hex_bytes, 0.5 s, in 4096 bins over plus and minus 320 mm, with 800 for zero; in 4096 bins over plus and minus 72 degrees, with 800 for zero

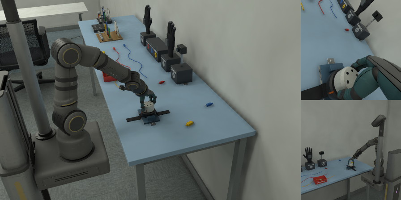R -42 736 1158, 0 100 -1, 61 1 79, 50, tips 12 9 104, 18 72 105, 4 72 105. Base. Camera 795, -2 52 85, 100 4 0

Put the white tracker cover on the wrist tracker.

8018088017F88069D58FA800800800800800800800800800800800800
